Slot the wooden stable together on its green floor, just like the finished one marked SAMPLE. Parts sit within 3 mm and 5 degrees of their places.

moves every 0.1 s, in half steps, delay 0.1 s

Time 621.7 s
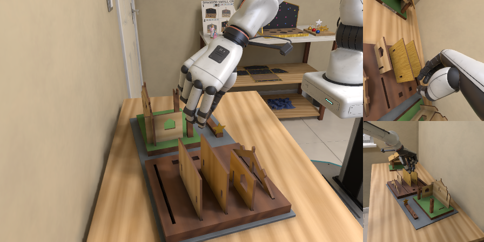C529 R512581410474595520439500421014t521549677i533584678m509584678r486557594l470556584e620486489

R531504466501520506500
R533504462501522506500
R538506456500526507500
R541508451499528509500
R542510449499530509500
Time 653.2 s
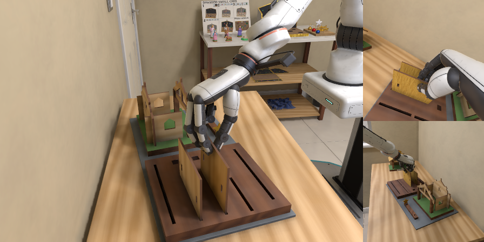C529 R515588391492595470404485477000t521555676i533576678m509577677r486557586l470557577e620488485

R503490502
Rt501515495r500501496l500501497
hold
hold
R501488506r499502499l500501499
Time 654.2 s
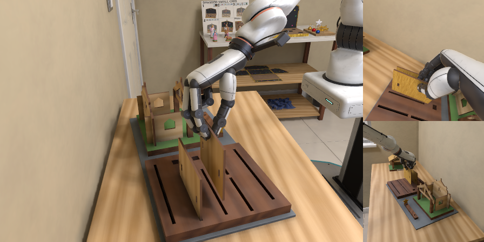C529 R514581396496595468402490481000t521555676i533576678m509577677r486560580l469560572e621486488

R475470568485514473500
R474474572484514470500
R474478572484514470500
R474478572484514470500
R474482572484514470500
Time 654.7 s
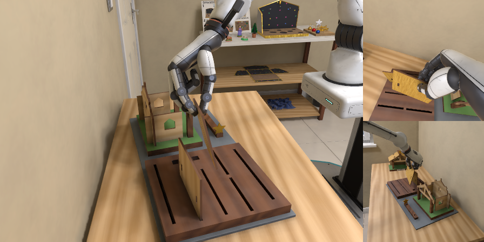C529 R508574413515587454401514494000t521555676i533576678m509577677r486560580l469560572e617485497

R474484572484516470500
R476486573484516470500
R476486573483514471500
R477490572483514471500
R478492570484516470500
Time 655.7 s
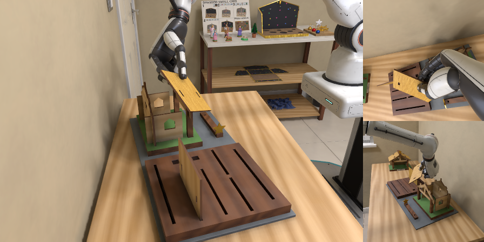C529 R496567449537551422424565507000t521555676i533576678m509576677r486560580l469560572e600493513

R481504567482514470500
R481506567482514470500
R482506565482514470500
R484508565482514470500
R484512565481514472500
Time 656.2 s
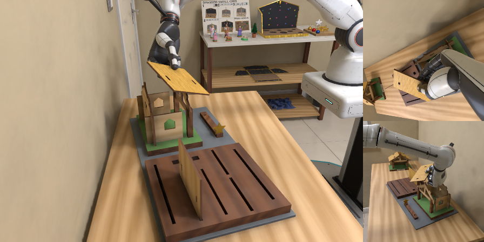C529 R490567469535524409449586503000t521555676i533576678m509576677r486560580l469560572e589506525

R484514562481514472500
R485516560481514472500
R485520557481514472500
R486522559481514472500
R487526557481514472500
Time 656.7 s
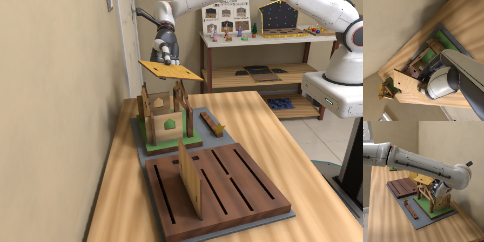C529 R485570484526501403471596494000t521555676i533576678m509576677r486560580l469560572e583517533

R488528552481514472500
R488536552479514474500
R489540551479512474500
R492542543481512475500
R493542531484512477500
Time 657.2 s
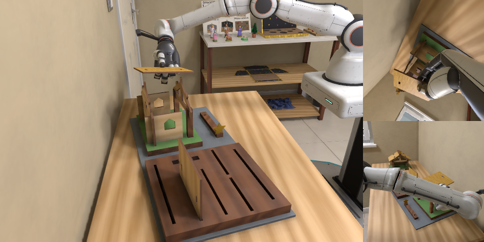C529 R480578499510479403495597478000t521555676i533576678m509576677r486560580l469560572e578535543

R495538521488508482500
R499536512491506489500
R503528502493504493500
R504518498
R502508497
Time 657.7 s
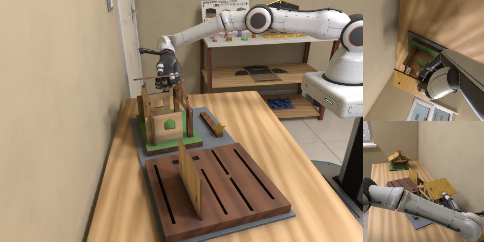C529 R478588504499468405508594468000t521555676i533576678m509576677r486560580l469560572e576547547

hold
Rt500515495i499493498r500501499
hold
hold
hold
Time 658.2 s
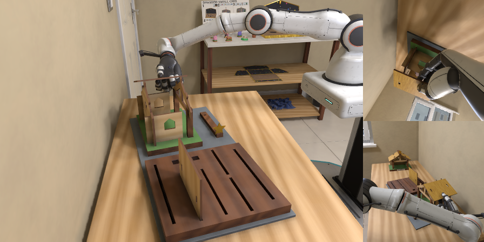C529 R478589504499468405508594468000t521555676i534576678m509576677r486561579l469560572e576548547

R502498497
hold
hold
hold
hold
R501500498499500497500
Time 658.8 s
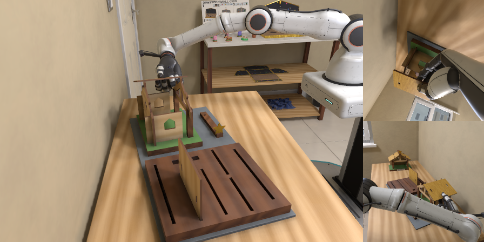C529 R478589504499468405508594468000t521555676i534576678m509576677r486561579l469560572e576548547

R501504498
R502506497499500497500
R502506494
R502506494
R503506495
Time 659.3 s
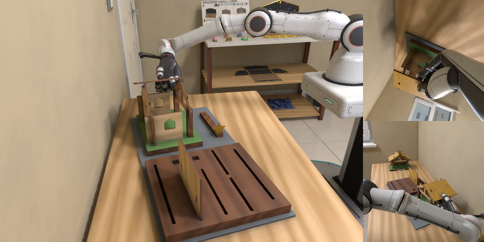C529 R478591503498468405510594468000t521555676i534576678m509576677r486561579l469560572e576550546

R505506496
R503506495
R503506495
R503508495
R503508495
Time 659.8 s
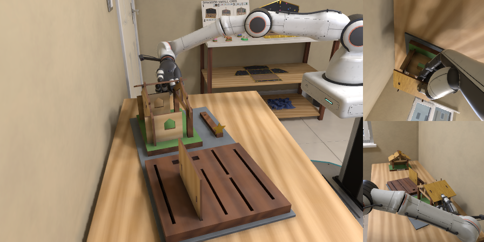C529 R478593502498467405510594467000t521555676i534576678m509576677r486561579l469560572e575551546

R503508495
R503508495
R503508495
R503508495
R503508495
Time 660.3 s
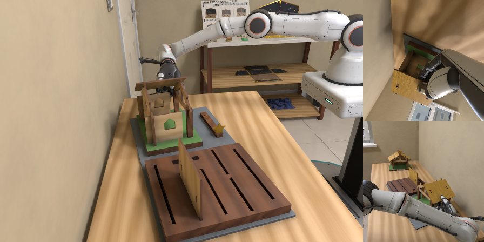C529 R478596501498467406510594467000t521555676i534577678m509576677r486561579l469560572e575552545

R503506495
R504502498
hold
hold
hold
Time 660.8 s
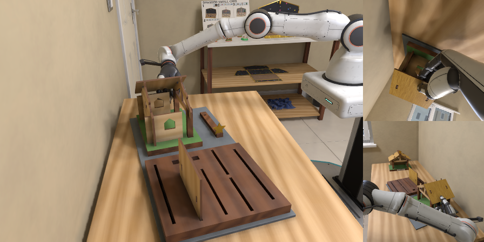C529 R479597500498467406510594467000t521555676i534577678m509576677r486561579l469560572e575551545

R501494503t501515495i498492497m499495498
R500486507503498499500
R500480510
R499476509
R499476509
R499476512
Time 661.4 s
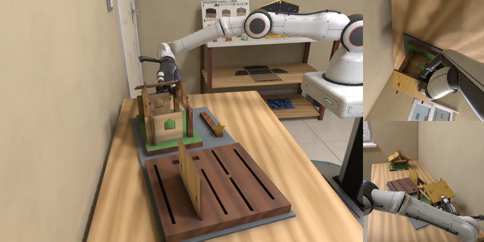C529 R478594502499468405511594469000t521555676i534576678m508577678r486561579l469560572e575552546

R499480512
R500484507
hold
R502494501
hold
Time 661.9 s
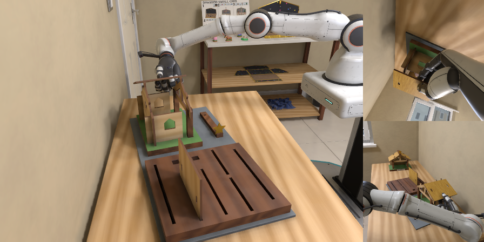C529 R478590504499469405511594469000t521555676i533576678m508577678r486561579l469560572e576552546

R503498499
hold
R504498498501498503500
R502500497502498504500
R503502495
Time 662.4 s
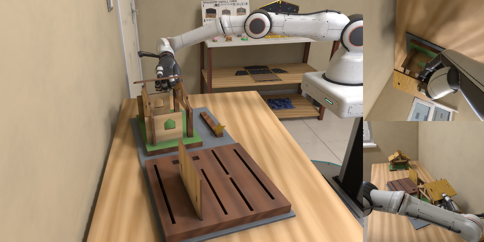C529 R478590504500469405511594469000t521555676i533576678m508577678r486561579l469560572e575552547

R505506493502500501500
R503504495
R502502497
R503506495
R505508493
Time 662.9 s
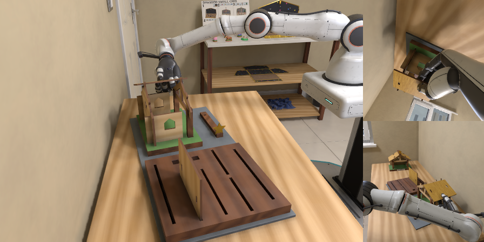C529 R478591503500470405510595470000t521555676i533576678m508577678r486561579l469560572e575552546

R503508495
R503508495
R503508495
R503506495
R503508495
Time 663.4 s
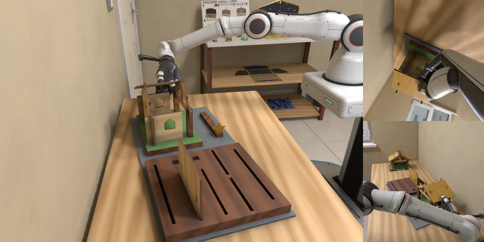C529 R478594501500470405510595470000t521555676i534576678m508577678r486561579l469560572e575552545

R505508493
R503508495
R503508495
R505506496
R504502498
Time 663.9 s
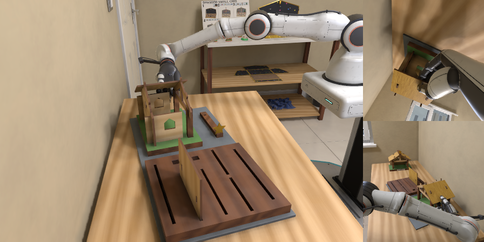C529 R478597500500470405510595470000t521555676i534577678m508577678r486561579l469560572e575553545

hold
R503498499
R503498499
hold
hold
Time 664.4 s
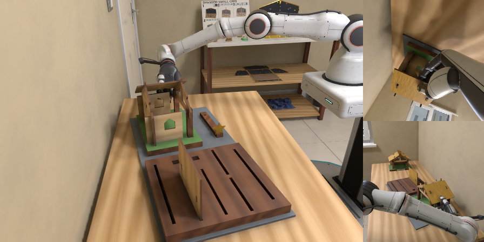C529 R479597500500470405510595470000t521555676i534577678m508576678r486561579l469560572e575552545

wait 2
Rt500513496
Rt500506498i499497499m500498499
Rt500499500i500501500m500501500
R502498501500502500500
Rt500499500i500502500m500502500
Rt500498500i500502500m500502500
Rt500496500i500504500m500504500
Rt500494500i500506500m500506500r500498506l501497504
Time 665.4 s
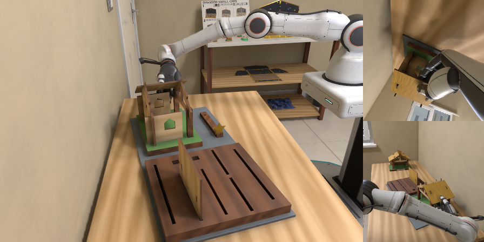C529 R479597500499470405510595470005t521552676i533579678m508579678r486561579l469560572e575551545

Rt501497500r500498505l500498504
Rr500497510l500499506
Rl500499503
R500502507r500500505l502497505
R497508518r500500503l502498505
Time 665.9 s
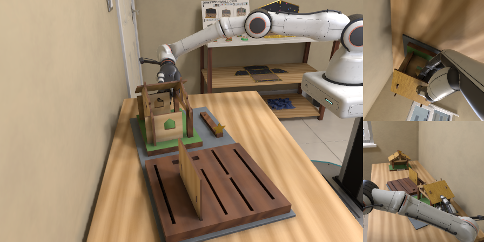C529 R479597500499470405510595470015t521548676i534585678m508585678r486557589l469557579e575551545

R495512528r500500503l501499504
R494512530500500500500
R497510525l500500502
R503506517500500500500r500500501e508578506
R508500510502498501500
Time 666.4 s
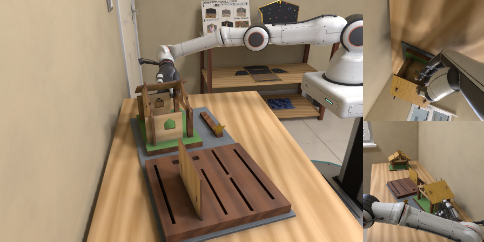C529 R477600507500471404510595471015t521548676i534585678m508585678r486557593l470555584e576566548

R511496512505496503500
R513490514508496503500e494474505
R513488516512494504500e498460506
R517484514515492506500e493442503
R521482512519490508500
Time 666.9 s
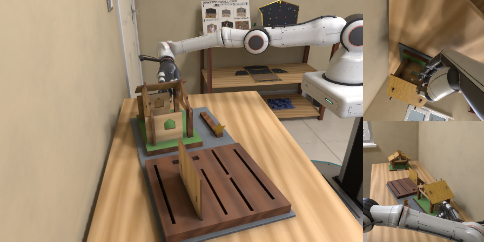C529 R479600511503477403509597477015t521548676i534585678m508585678r486557594l470555585e576567549

R525478510522488508500
R528476509524486507500
R527474507526486508500
R528472502526486511500
R530472499526486511500
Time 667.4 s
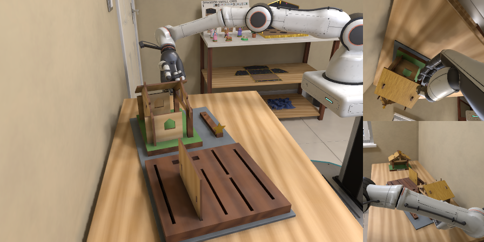C529 R485596514514497401504600497015t521548676i534585678m508585678r486557594l470555585e577544548

R529472496526484511500
R526472494528484512500
R526470491528484512500
R525470488528484512500
R525474485528486512500
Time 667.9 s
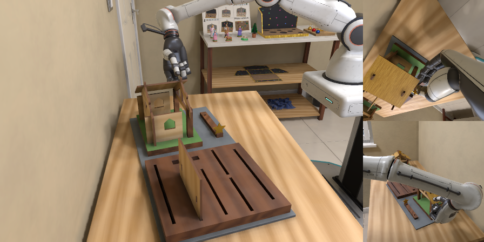C529 R494590513527526407490597524015t521548676i534585678m508585678r486557594l470555585e584517540

R524472480528486512500
R523472477525484513500
R521472476525484513500
R521472473527484514500
R521472466527484514500
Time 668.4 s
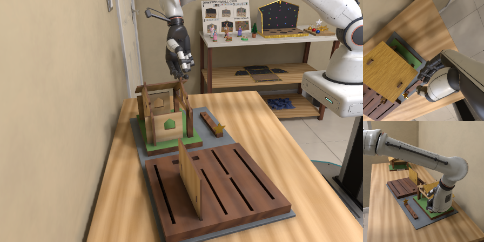C529 R500585509533549419476587542015t521548676i534585678m508585678r486557594l470555585e591503532

R521474463525484513500
R520474460525482513500
R518474459525482513500
R517474454525482513500
R517476451525482513500
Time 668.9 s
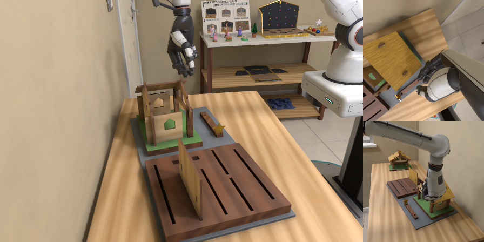C529 R505579500537571440458570557015t521548676i534585678m508585678r486557594l470555585e601491522

R518476446525482513500
R516478445523482513500
R515478440523482513500
R513480436523480513500
R512482433523480513500
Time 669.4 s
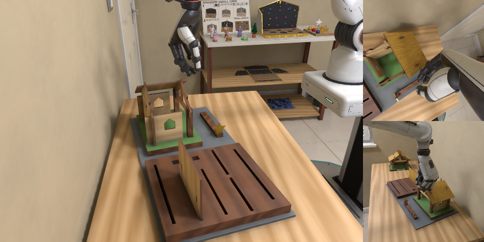C529 R509574486535587464440550562015t521548676i534585678m508585678r486557594l470555585e610485511

R510480429521480512500
R511482425521478512500
R509486424521478512500
R508486418519478511500
R505486416519476511500
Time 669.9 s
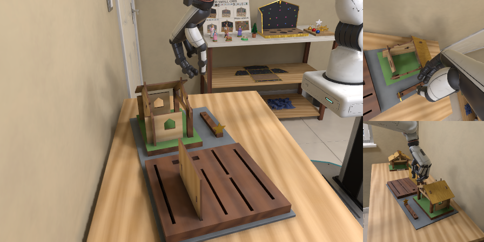C529 R511570467528595491423528557015t521548676i534585678m508585678r486557594l470555585e614484500

R503488415518476510500
R504492413518476510500
R503492407516474511500
R502494406515474510500
R499496402513472509500
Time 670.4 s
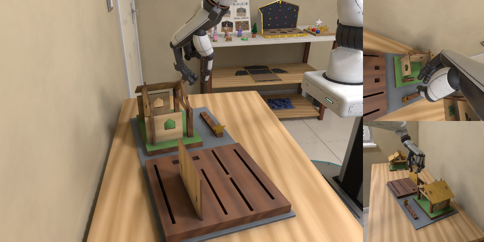C529 R510567441517597516408509539015t521548676i534585678m508585678r486557594l470555585e613492483

R497500403512472511500
R498500401510472510500
R498504401510472510500
R496506405509470508500
R496510405509470508500
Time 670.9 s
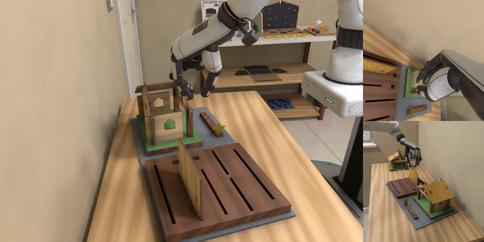C529 R509567417504595531401498517015t521548676i534585678m508585678r486557594l470555585e612502471

R494512406506470509500
R495518409506470509500e500568458
R494522418503470509500e499564463
R495528419503468509500e498556467
R495532431502472508500
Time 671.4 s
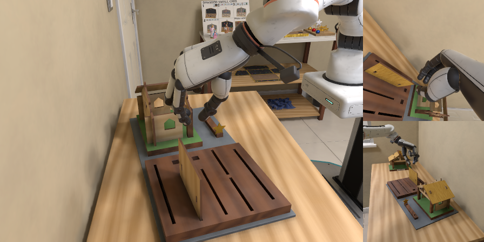C529 R506571391487592537401491488015t521548676i534585678m508585678r486557594l470555585e611521458

R495536443500476507500
R496538463500482507500
R498536479498488506500
R498528489498492503500
R499518497
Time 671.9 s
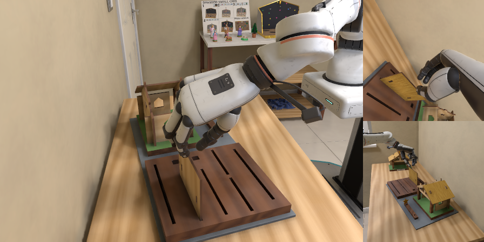C529 R504582377474589537406486468015t521548676i534585678m508585678r486557594l470555585e612528453

R501508503
R501502503
hold
hold
hold
